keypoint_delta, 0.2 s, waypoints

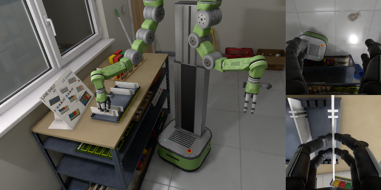R -344 862 1136, 0 100 -1, -31 0 -95, 0, tips 18 -7 146, 18 7 146, -18 7 146, -18 -7 146. L 538 790 989, 0 100 0, -38 0 -93, 126, tips 18 74 147, 18 -74 147, -18 -74 147, -18 74 147. Base. Camera 957, -6 56 83, 99 10 0

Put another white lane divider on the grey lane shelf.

R500509501500501497500500497t500515492i500478488m500479488r500521488 L500499501498501500501501499 B500500500
